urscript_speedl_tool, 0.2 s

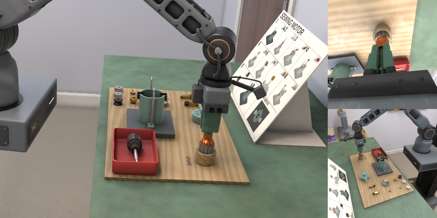R 148 506 1126, 0 100 0, 8 0 -100, 8. Base. Camera 1409, 3 39 92, 100 -8 0

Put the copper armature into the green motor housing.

speedl(in_tool([0.000, 0.000, -0.099, 0.00, 0.00, 0.00]), a=5)
rq_move(254)
set_base([0.000, 0.000, 0.00])
